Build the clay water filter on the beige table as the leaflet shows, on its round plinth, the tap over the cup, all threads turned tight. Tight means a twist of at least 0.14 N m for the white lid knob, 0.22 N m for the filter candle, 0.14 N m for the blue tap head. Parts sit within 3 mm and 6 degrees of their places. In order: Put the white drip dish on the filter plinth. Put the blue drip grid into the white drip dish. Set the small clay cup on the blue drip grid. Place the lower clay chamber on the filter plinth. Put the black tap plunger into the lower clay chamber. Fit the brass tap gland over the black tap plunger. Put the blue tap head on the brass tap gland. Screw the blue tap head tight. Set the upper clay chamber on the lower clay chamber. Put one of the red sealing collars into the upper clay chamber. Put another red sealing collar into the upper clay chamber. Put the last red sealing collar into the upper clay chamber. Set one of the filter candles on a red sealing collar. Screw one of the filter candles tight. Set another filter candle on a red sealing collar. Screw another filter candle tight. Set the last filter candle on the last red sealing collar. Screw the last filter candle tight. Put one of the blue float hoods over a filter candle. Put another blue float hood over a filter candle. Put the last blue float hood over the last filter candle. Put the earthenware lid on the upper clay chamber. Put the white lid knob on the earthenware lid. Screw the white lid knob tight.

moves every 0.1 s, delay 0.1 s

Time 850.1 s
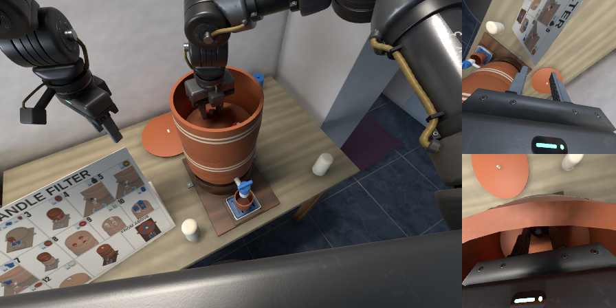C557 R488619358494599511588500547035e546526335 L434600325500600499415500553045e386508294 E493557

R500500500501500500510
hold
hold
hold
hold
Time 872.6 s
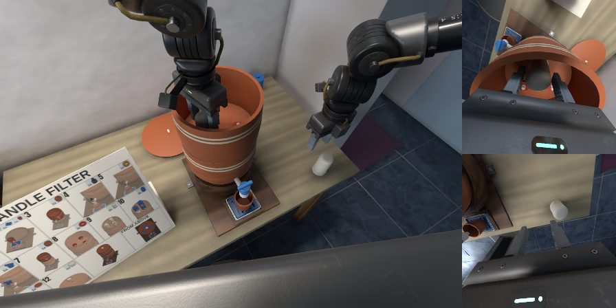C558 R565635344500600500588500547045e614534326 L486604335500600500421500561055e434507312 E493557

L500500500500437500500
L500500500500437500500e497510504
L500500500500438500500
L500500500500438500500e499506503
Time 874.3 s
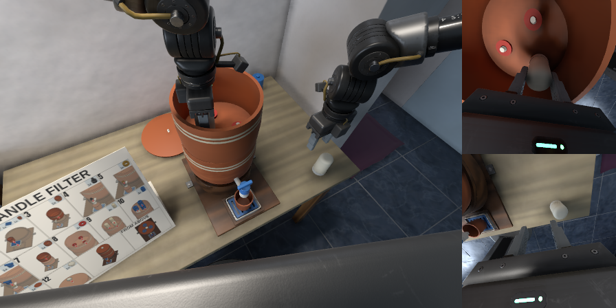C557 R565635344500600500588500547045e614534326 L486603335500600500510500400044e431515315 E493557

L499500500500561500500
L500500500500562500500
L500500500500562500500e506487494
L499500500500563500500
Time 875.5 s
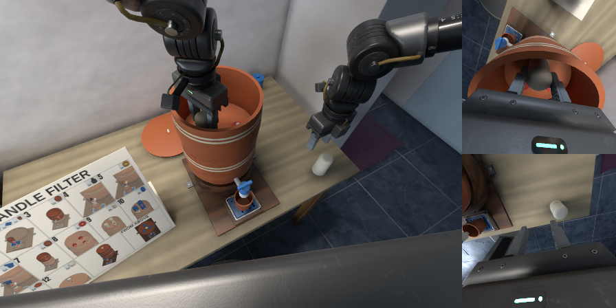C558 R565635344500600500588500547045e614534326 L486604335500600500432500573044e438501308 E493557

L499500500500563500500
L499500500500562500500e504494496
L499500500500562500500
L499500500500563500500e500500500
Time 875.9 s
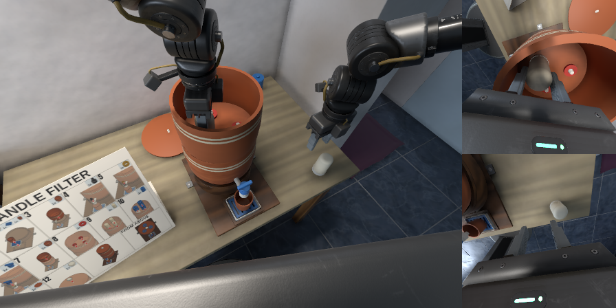C557 R565635344500600500588500547045e614534326 L486604335500600500511500599044e441498306 E493557

L499500500500563500500
L499500500500562500500
L499500500500562500500
L499500500500550500500
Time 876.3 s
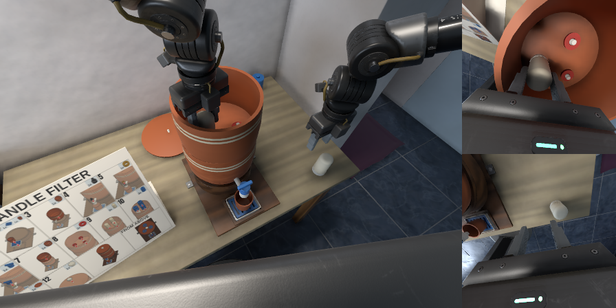C558 R565635344500600500588500547045e614534326 L487604335500600500582500557044e443497305 E493557

L499500500500527500500
hold
hold
hold
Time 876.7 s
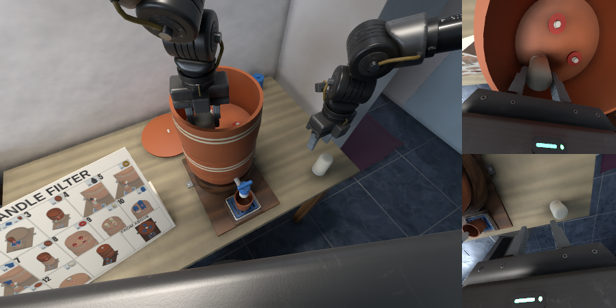C558 R565635344500600500588500547045e614534326 L486604335500600500599500515044e445495304 E493557

L499500500500499500510
hold
hold
hold
hold
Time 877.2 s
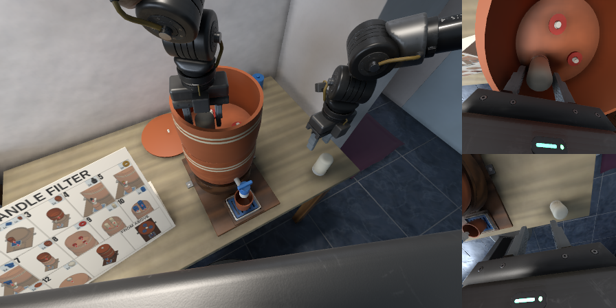C558 R565635344500600500588500547045e614534326 L486604335500600500599500515054e445495304 E493557

hold
L501500500500487500500
L500500500500465500500
L499500500500447500500
L499500500500439500500
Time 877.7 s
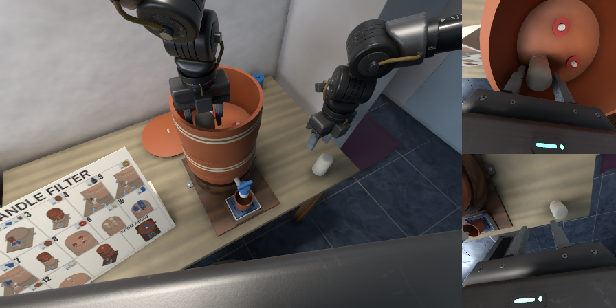C557 R565635344500600500588500547045e614534326 L486604335500600500594500535054e444496305 E493557

L500500500500437500500e491509506
L500500500500438500500
L500500500500438500500
L500499500500438500500
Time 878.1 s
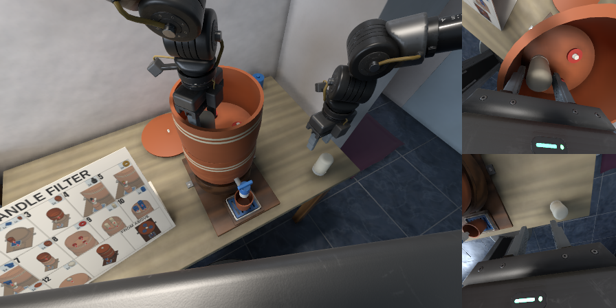C558 R565635344500600500588500547045e614534326 L486604335500600500537500593054e440500307 E493557

L500500500500438500500
L500500500500438500500e494510506
L500500499500438500500
L500500499500438500500
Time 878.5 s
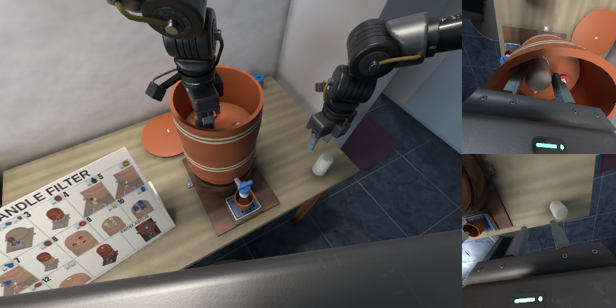C558 R565635344500600500588500547045e614534326 L486604335500600500453500589054e436504310 E493557

L500500499500437500500
L500500500500438500500
L500500500500438501500e497510505
L500500500500438501500
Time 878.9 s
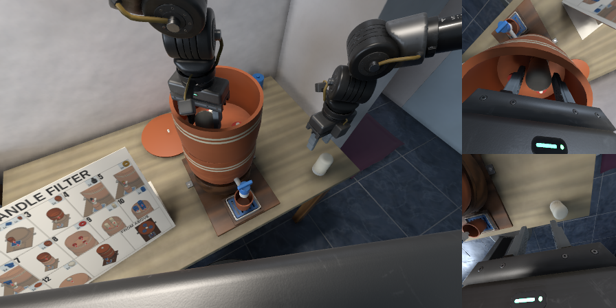C558 R565635344500600500588500547045e614534326 L486604335501600500403501523054e433509313 E493557

L500500500500438500500
L500500500500438500500
L499500500500438500500e498508503
L499500500500438500500e501498499
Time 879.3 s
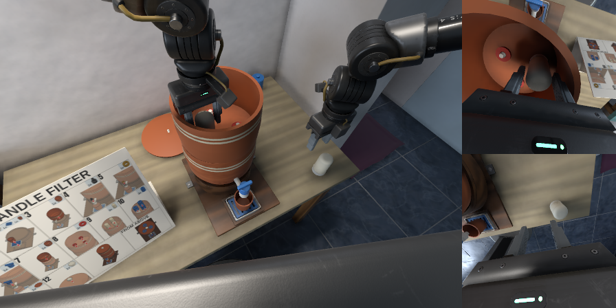C557 R565635344500600500588500547045e614534326 L486604335500600500418500442054e431514315 E493557

L500500499500438500500
L501499499500438500500e501497499
L500500500500450500484
L500500500500474500500e501497499
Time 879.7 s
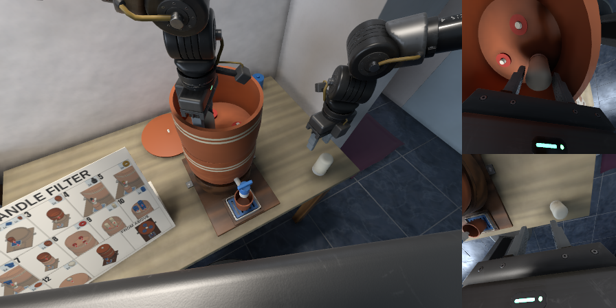C557 R565635344500600500588500547045e614534326 L486604335500600500490500400054e431515315 E493557

hold
L500500500500499500500
hold
hold
L500500500500513500493
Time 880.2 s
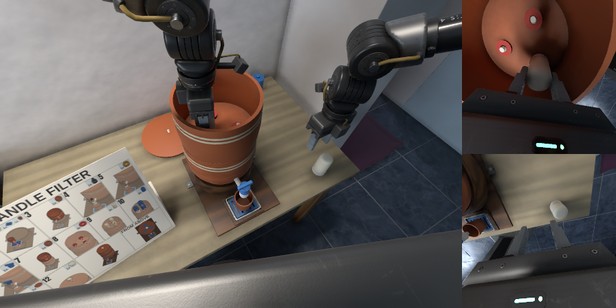C557 R565635344500600500588500547045e614534326 L486604335500600500514500401045e432514315 E493557

L500500500500537500504
L500500500500556500500e504488495
L500500500500563500500
L500500500500564500500
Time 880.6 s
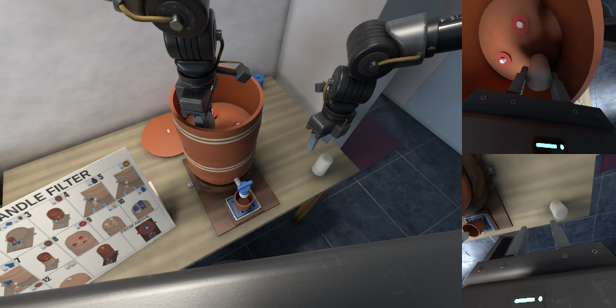C557 R565635344500600500588500547045e614534326 L486604335500600500472500404045e433512314 E493557

L500500500500564500500e506487494
L500500499500564500500
L499500499500565500500
L499500499500565500500
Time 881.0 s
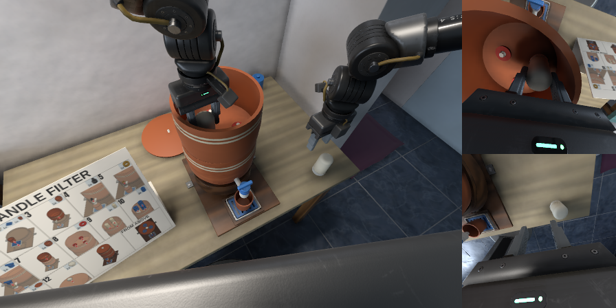C557 R565635344500600500588500547045e614534326 L486604335500600500408500460045e435507312 E493557

L499500499500565500500e509486492
L499500499500564500500
L499500499500564500500
L499500499500564500500
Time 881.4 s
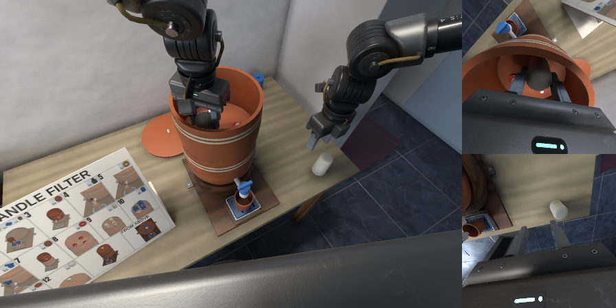C558 R565635344500600500588500547045e614534326 L486604335500600500411500546045e438502309 E493557

L499500499500564500500e510488492
L499500500500564500500e507491494
L499500500500564500500e503495497
L499500500500564500500e498500500
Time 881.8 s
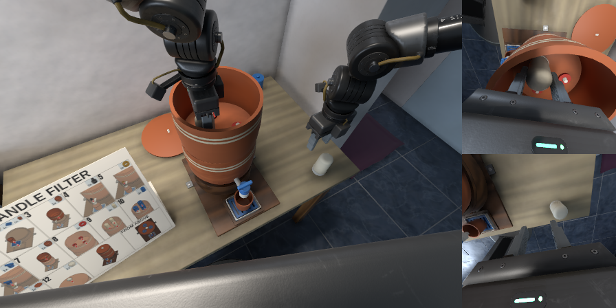C558 R565635344500600500588500547045e614534326 L486604335500600500479500598045e442498306 E493557

L499500500500563500500
L499500500500560500500e498500500
L499500500500555500500
L499500500500543500500
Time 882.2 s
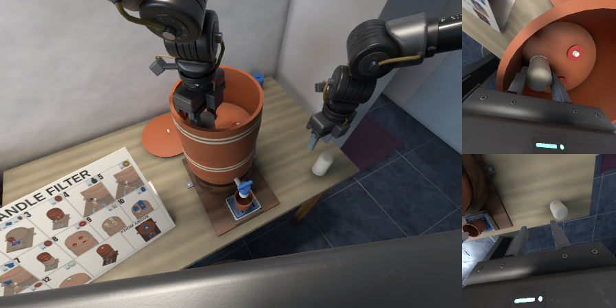C557 R565635344500600500588500547045e614534326 L486604335500600500560500580045e442498306 E493557

L499499500500530500500
L499499500500518500500
hold
hold
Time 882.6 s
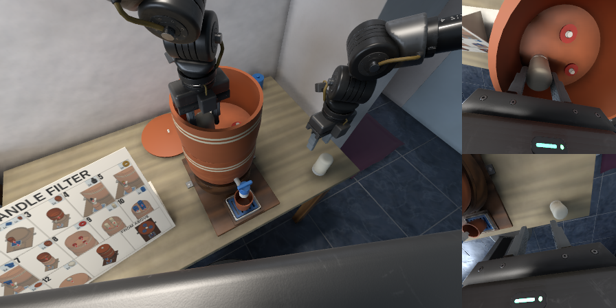C558 R565635344500600500588500547045e614534326 L486604335500600500589500546045e443497305 E493557

hold
hold
L500499499500502500510
hold
hold
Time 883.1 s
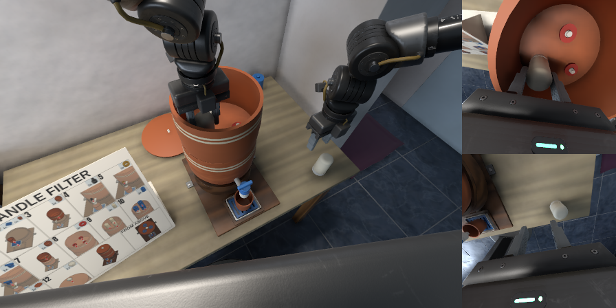C558 R565635344500600500588500547045e614534326 L486604335500600500590500544045e443497305 E493557

L500500500
hold
hold
hold
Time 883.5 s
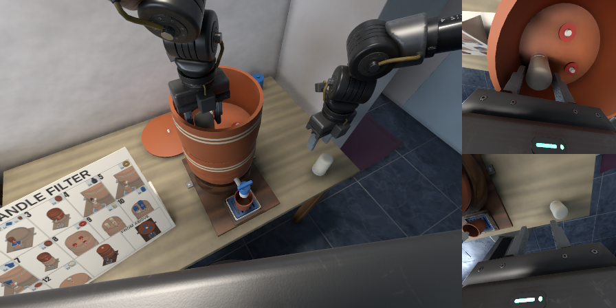C557 R565635344500600500588500547045e614534326 L486604335500600500590500543055e443497305 E493557

hold
R508508502e508510497 L500490499
R519518505500500500519e515520494 L500478499
R531530507e521529490 L499465499
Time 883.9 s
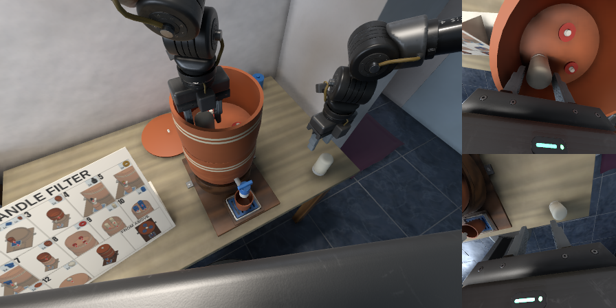C558 R567637345500600500588500547045e615535326 L486602335500600500590500543055e444496305 E493557

R537536508e524533487 L497458496
R534533506e519528488 L487456487500499500500
R525524505e513518491 L475459476500498500500
R512512503 L463474466500497499500
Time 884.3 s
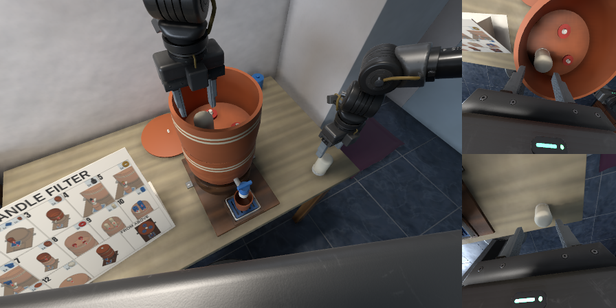C558 R579650347500600500588500547064e622547321 L483586332500600500590500544055e439486297 E493557

R503504500 L457489460499497500500
L455500458499497500500
R500500500 L458504460499497500500
L467504468
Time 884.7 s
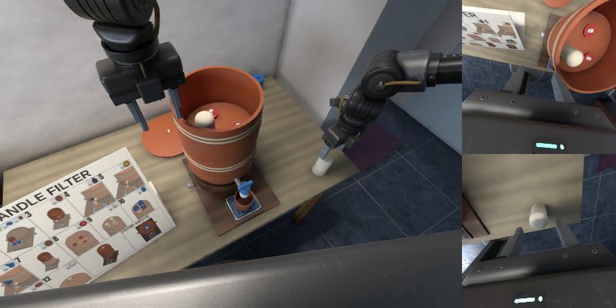C557 R582652348500600500588500547064e625549321 L467582317501600500588499547055e423478287 E493557

L477503478
L488502488
hold
hold
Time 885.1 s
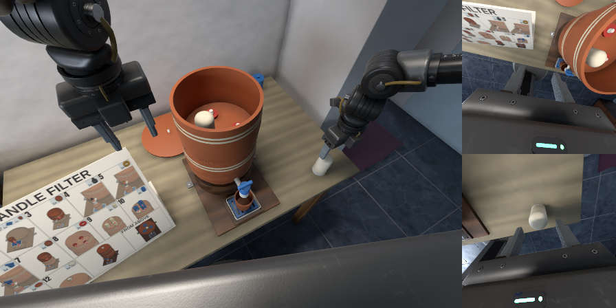C557 R582652348500600500588500547064e625549321 L459583309501600500588500548055e412478282 E493557

hold
L500500500500499500500
hold
hold
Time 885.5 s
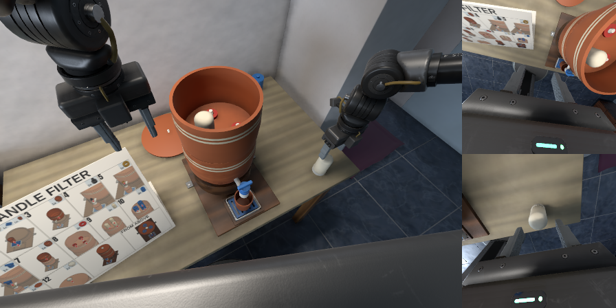C558 R582652348500600500588500547064e625549320 L459583309500600500587500549055e411478282 E493557

hold
hold
R499509499
R498519497
R499526497
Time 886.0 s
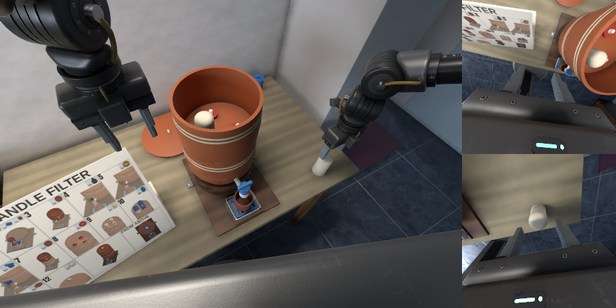C557 R582653348500600500588500547064e624550321 L459583309500600500587500549055e411478282 E493557

R499526498
R500524499
R500520499
R500512500
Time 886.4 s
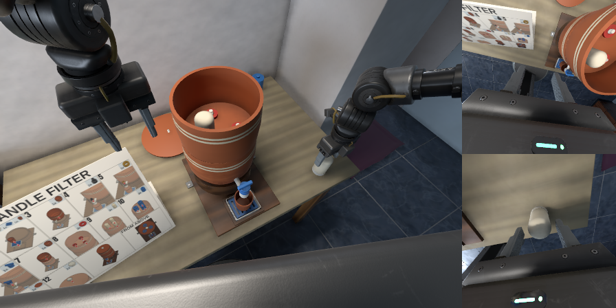C558 R581663347500600500588500547064e623556322 L459583309500600500587500549055e411478282 E493557

hold
R500501500
R500500500500500500475
hold
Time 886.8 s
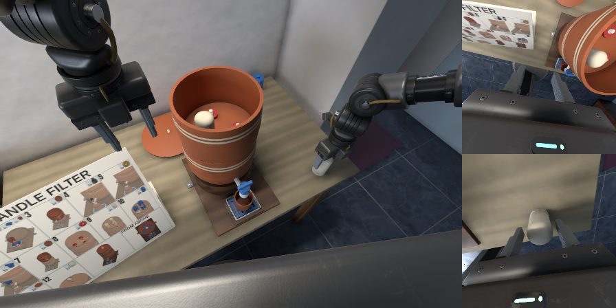C558 R582667347500600500588500547064e622558322 L459583309500600500587500549055e411478282 E493557

hold
hold
hold
hold
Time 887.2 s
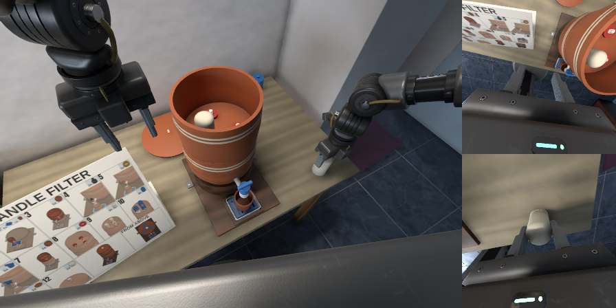C558 R582667347500600500588500547044e622559322 L459583309500600500587500549055e411478282 E493557

R500500500500500500493
R500500500500500500504
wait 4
R500497500
R500495500
R500492500
R500489499
R500484500
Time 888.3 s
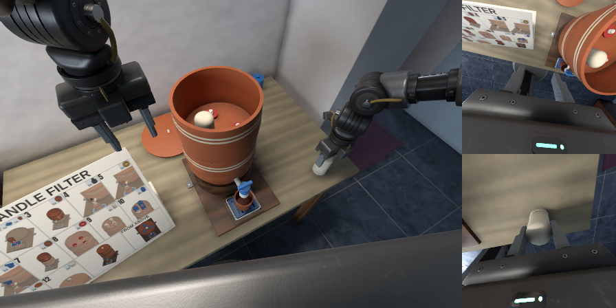C558 R582665347500600500588500547044e622558322 L459583309500600500587500549055e411478282 E493557

R500478500
R499467500500498500500
R499454500500495500500e506469495
R500443500500490500500
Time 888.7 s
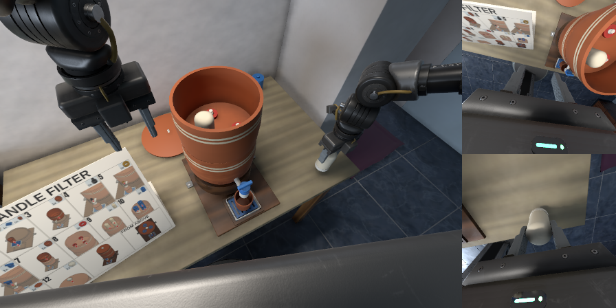C558 R582657347500600500588500548044e624553321 L459583309500600500587500549055e411478282 E493557

R500438500499485500500
R499435500499481500500
R499435500500479500500
R496435500500478500500e499458490
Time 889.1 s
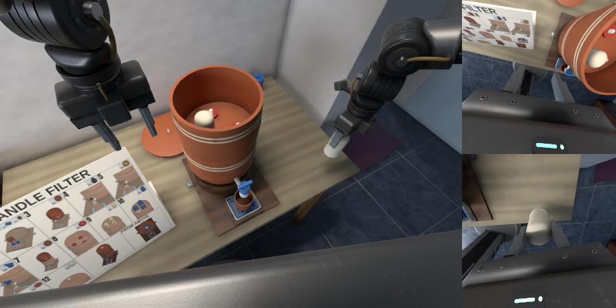C557 R582633347500600500578500563044e628538317 L459582309500600500587500549055e411477282 E493557

R492435500500478500500e493451491
R485436500499478499500e487451494
R478439499499479499500e480451495
R470442500500478500500e474453497
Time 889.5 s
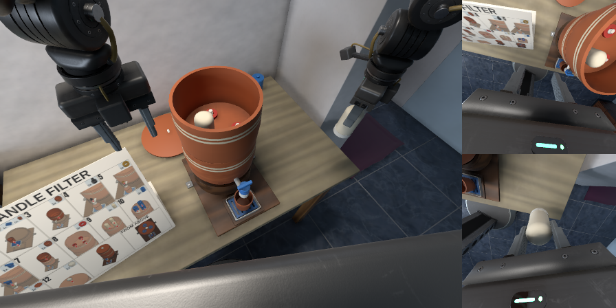C557 R579608347500600500556500583044e626521313 L459583309500600500587500549055e411478282 E493557

R464446500500478500500e469455498
R457453500500478500500e462456499
R451459499500479500500e457460501
R446465500500479500500e455468504
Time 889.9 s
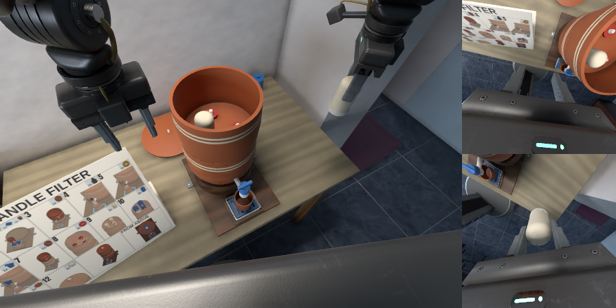C558 R565586347500600500528500596044e614502312 L459583309500600500587500549055e411478282 E493557

R442469500500478500500e452476507
R441475500500479500500e450481507
R439479499500479500500e448483506
R437484499500479500500e446486506
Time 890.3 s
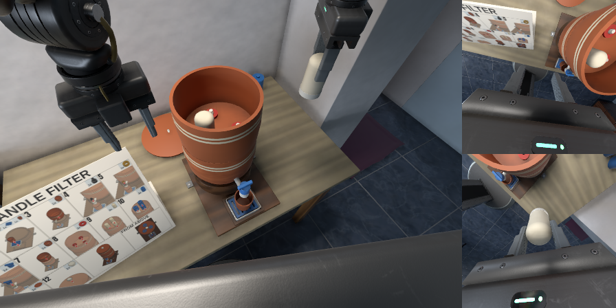C558 R543573347501600500499500600044e595491314 L459583309500600500587500549055e412477282 E493557

R437490499500478501500e445491506
R440505499500479501500
R446521499500480500500
R460539500500484500500e465525521
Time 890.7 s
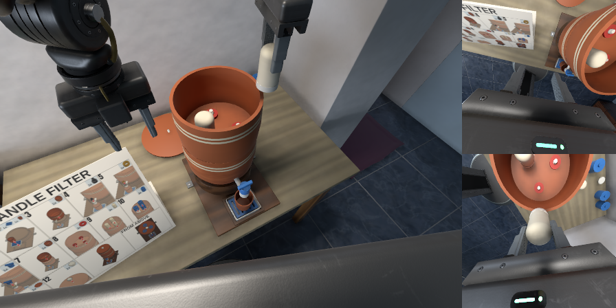C557 R518570346500600500470500595044e573488317 L459583309500600500587500549055e412478282 E493557

R475549500500488501500e479531524
R490547500500493501500
R498535500
R501518500
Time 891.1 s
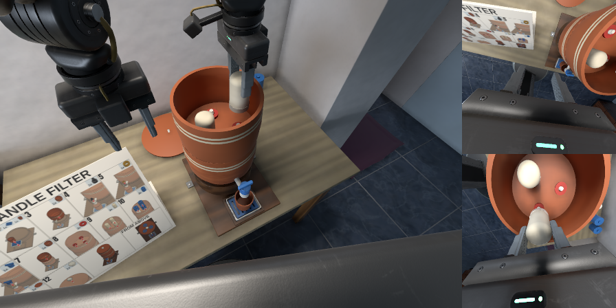C558 R506587346501600500453500588044e562498324 L459583309501600500587500549055e412477282 E493557

hold
hold
hold
hold
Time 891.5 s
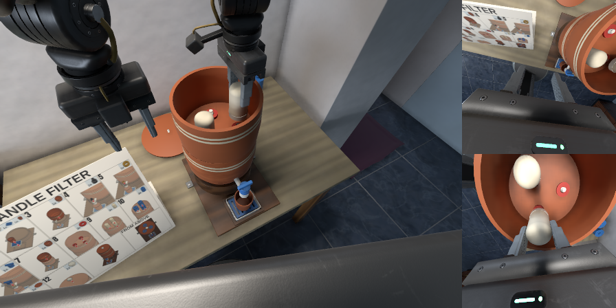C557 R506592346500600500453500588044e562501326 L459583309500600500587500549055e412478282 E493557

hold
hold
hold
R500505499
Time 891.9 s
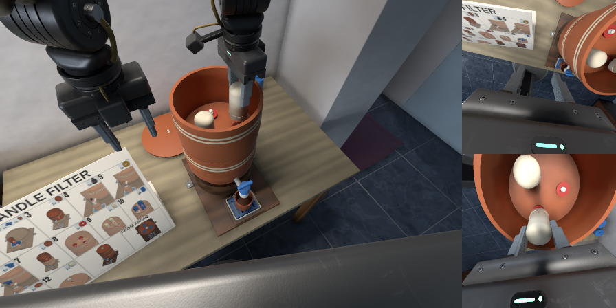C558 R506592346500600500453500588044e562501326 L459583309500600500587500549055e411478282 E493557

R501512499
R501516500
R501516500
R500514500
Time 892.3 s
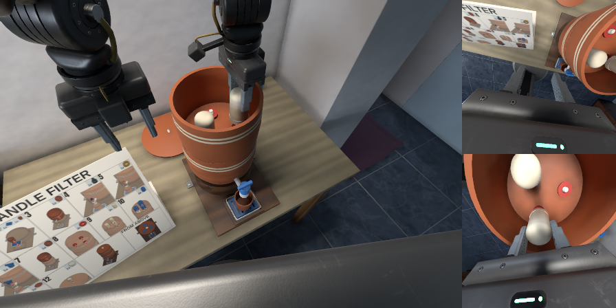C558 R507596346500600500453500588044e562503328 L459583309500600500587500549055e411478282 E493557

R500511499
R500506499
hold
R501500500
